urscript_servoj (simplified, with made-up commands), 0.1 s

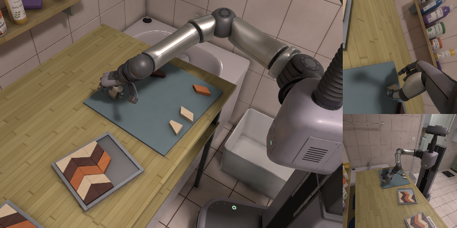R joints 100 38 71 90 -125 -65 59, 619 -144 864, 6 -25 -97, 100 0 6, 30, tips 13 10 104, 12 68 105, 6 37 62, -9 34 55. Torso joints 687. Base. Camera 350 564 1618, 6 -66 -75, -98 -18 8
servoj([1.7428, 0.6667, 1.2446, 1.5684, -2.1859, -1.1385, 1.0378])
rq_move(161)
set_thumb([0.013, 0.010, 0.104])
set_index([0.012, 0.068, 0.105])
set_middle([0.006, 0.037, 0.062])
set_ring([-0.009, 0.034, 0.055])
set_torso([0.687])
set_base([0.000, 0.000, 0.0000])

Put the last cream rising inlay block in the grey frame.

servoj([1.7370, 0.7032, 1.2047, 1.4816, -2.1426, -1.0809, 0.8950])
rq_move(162)
